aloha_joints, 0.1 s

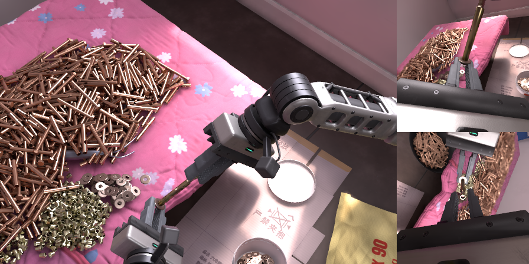R joints 60 46 -47 109 84 -70 -95, 490 -99 268, 32 63 -71, 40 59 70, 20. L joints 34 22 -44 105 39 -43 -37, 525 -29 188, 60 -71 -37, -74 -33 -59, 12. Torso joints 25. Camera 238 197 972, 37 -42 -83, -72 -69 3
[0.585, 0.391, -0.774, 1.831, 0.685, -0.749, -0.651, 0.11, 1.042, 0.801, -0.825, 1.897, 1.463, -1.229, -1.666, 0.18, 0.025]

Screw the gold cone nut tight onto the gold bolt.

[0.585, 0.391, -0.774, 1.832, 0.686, -0.749, -0.651, 0.00, 1.050, 0.810, -0.841, 1.907, 1.457, -1.214, -2.157, 0.18, 0.025]
